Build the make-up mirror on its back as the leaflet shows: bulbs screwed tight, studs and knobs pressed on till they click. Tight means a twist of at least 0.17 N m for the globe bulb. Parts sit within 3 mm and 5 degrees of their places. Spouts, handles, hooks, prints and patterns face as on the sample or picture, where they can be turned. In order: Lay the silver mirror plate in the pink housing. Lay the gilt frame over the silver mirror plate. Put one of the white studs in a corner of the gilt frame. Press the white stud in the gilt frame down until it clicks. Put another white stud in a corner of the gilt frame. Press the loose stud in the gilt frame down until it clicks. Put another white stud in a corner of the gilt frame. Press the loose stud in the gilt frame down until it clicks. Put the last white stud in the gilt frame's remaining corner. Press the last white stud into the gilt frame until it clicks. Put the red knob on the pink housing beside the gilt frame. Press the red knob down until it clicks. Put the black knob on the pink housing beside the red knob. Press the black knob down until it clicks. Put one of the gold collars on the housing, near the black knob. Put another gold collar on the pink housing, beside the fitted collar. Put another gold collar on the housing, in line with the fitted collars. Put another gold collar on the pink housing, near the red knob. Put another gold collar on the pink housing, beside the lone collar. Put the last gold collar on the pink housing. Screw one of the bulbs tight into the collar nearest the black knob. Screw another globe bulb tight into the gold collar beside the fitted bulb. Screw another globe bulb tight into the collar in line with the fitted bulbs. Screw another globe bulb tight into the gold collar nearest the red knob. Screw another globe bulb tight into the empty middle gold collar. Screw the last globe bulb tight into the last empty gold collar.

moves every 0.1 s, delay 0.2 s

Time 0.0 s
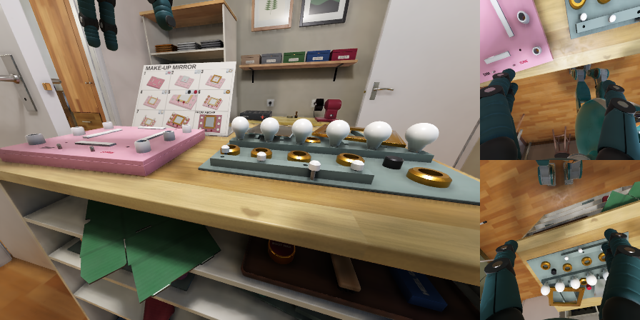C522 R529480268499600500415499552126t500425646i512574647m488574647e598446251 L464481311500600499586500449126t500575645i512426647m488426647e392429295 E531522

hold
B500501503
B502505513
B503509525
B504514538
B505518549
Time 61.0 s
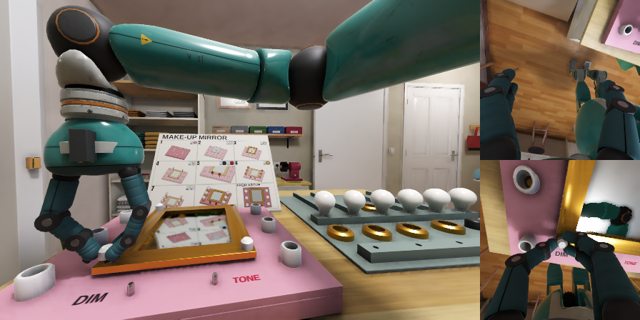C501 R459528299502600500593498537007t500488645i512511646m488512646e530470319 L412490254500600499594500534126t500575645i512426647m488426647e378438188 E480502

hold
hold
R501500500t500505498i500496498m500495498
Rt500502499i500498499m500498499
R502500501t500499500i500501500m500501500
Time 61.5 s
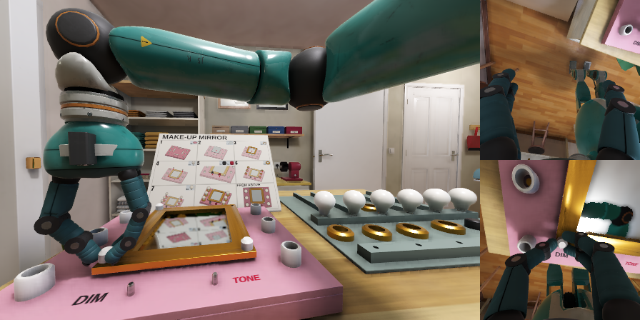C501 R459528299502600500593498537007t500488645i512511646m488512646e530470319 L412490254500600499594500534126t500575645i512426647m488426647e378438188 E480502

R502498501t500498500i500502500m500502500
R501493500500501501500t500497500i500504500m500504500
R500488499500500503500t500501499i500501500m500501500
R500490499t500499500i500502500m500501500
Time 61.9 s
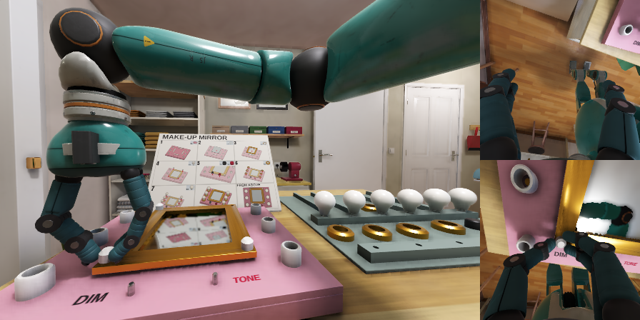C501 R460527299502600500593498537011t500485646i512512646m488514646e531470319 L412490254500600499594500534126t500575645i512426647m488426647e379438188 E480502

R499495499t500505500i500496500m500497501
R499498500m500496500
Rt500505500i500495500m500496500
R500502500t500505500i500495500m500495500
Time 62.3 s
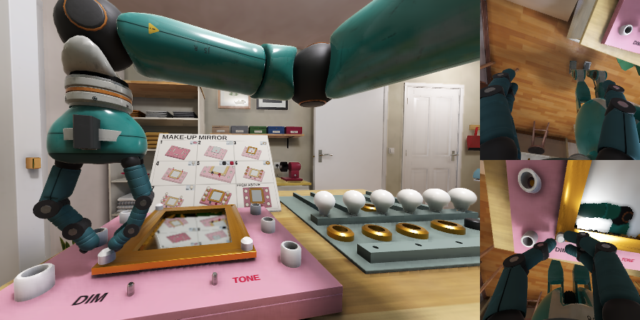C501 R460524299499600500593501537010t500487646i512513646m488514647e532468319 L412490254500600499594500534126t500575645i512426647m488426647e378438188 E480502

R500505500t500505500i500495500m500495500
R500505500t500504500i500495500m500495500
Rm500495500
Rt500504498i500497499m500497499
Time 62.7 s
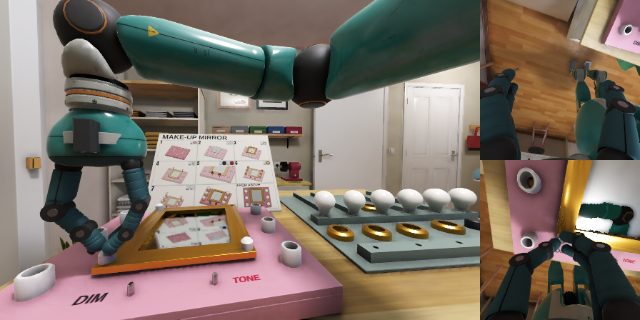C501 R460525299499600500593501537000t500493646i512507647m488509647e532469319 L412490254500600499594500534126t500575645i512426647m488426647e378438188 E480502

Rt500513494i500490496m500491496
R500502500t500520488i500485492m500485492
R500506500t500520488i500484491m500485492
R500511500t500514493i500489495m500491496
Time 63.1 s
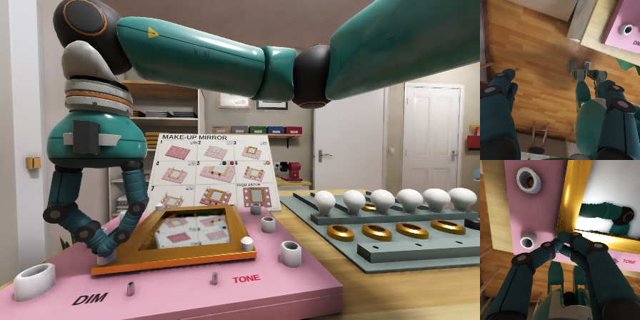C501 R460525299499600500593501537000t500497644i512504646m488504646e532469319 L412490254500600499594500534126t500575645i512426647m488426647e378438188 E480502

R501515500t500508496i500493497m500495498
R503517501t500504499i500497499m500498499
R504517501t500504499i500499500
Rt500503500i500500501m500501501
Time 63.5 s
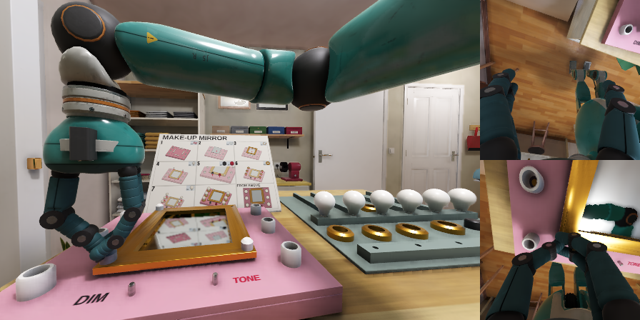C501 R458527299498600500593502537000t500498643i512501644m488502644e532470319 L412490254500600499594500534126t500575645i512426647m488426647e379438188 E480502

hold
Rt500503499
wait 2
R503493502
R507487502
R518485505500499500500i500499499
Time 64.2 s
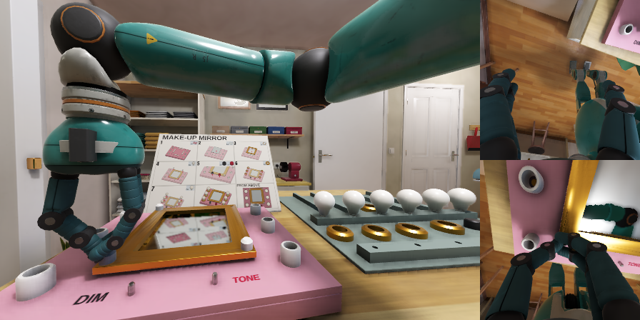C501 R458527299498600500593502537000t500496644i512501644m488502644e532470320 L412490254500600499594500534126t500575645i512426647m488426647e378438188 E480502

R530486507500498500500
R541488510500497500500t500499500i500502499m500502500
R548492512500496500500t500490501i500509501m500509501
R551495513500496499500t500484501i500514501m500513501
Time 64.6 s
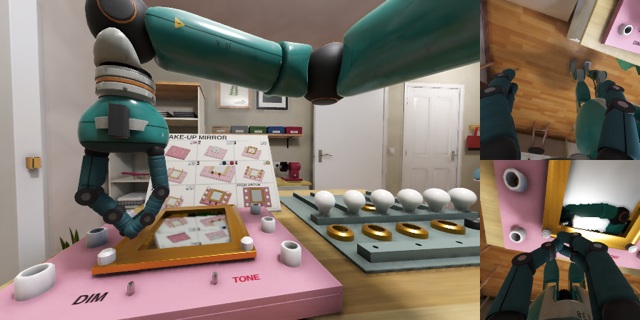C501 R468520301499600500592501539000t500497644i512504646m488504646e538467321 L412490254500600499594500534126t500575645i512426647m488426647e378438188 E480502

R551496512499496499500
R551497511499496499500
R551499511500496499500m500503500
R551500510500496500500e554494488
